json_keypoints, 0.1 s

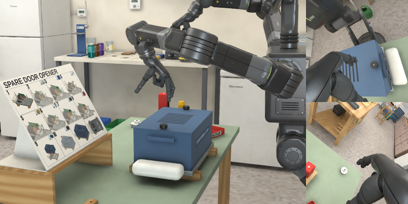R 475 -327 439, 0 0 -100, 100 0 0, 96, tips 15 -12 123, 23 106 124, 6 106 125, -10 40 66, -21 39 60. L 464 200 303, 27 3 -96, 91 32 26, 96, tips 15 12 123, 23 -106 124, 6 -106 125, -10 -40 66, -21 -39 60. Base. Camera 59 1720 630, 25 -94 -22, -97 -26 0
{"right": {"points": [475.7, -326.8, 559.5, 417.2, -326.7, 439.8, 533.2, -326.5, 439.2], "thumb": [15.1, -12.3, 123.0], "index": [23.2, 105.5, 124.3], "middle": [6.1, 106.3, 125.3], "ring": [-10.1, 39.8, 66.2], "little": [-21.1, 38.9, 60.1]}, "left": {"points": [432.4, 196.0, 418.7, 517.3, 218.4, 318.5, 411.6, 181.7, 287.8], "thumb": [15.1, 12.3, 123.0], "index": [23.2, -105.6, 124.3], "middle": [5.9, -106.2, 125.3], "ring": [-9.7, -39.7, 66.5], "little": [-21.0, -38.9, 60.1]}, "base": [0.0, 0.0, 0.000]}

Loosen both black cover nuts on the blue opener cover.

{"right": {"points": [475.7, -326.9, 559.6, 417.3, -326.8, 439.8, 533.3, -326.6, 439.4], "thumb": [14.9, -12.0, 123.1], "index": [22.6, 105.6, 124.2], "middle": [5.4, 106.3, 125.3], "ring": [-10.3, 40.2, 66.1], "little": [-21.5, 39.1, 60.7]}, "left": {"points": [425.4, 206.2, 415.4, 495.7, 221.9, 303.2, 383.8, 194.5, 289.3], "thumb": [15.1, 12.0, 123.1], "index": [22.6, -105.6, 124.2], "middle": [5.5, -106.2, 125.3], "ring": [-9.8, -39.7, 66.2], "little": [-21.4, -39.1, 60.7]}, "base": [-0.2, -0.2, 0.000]}
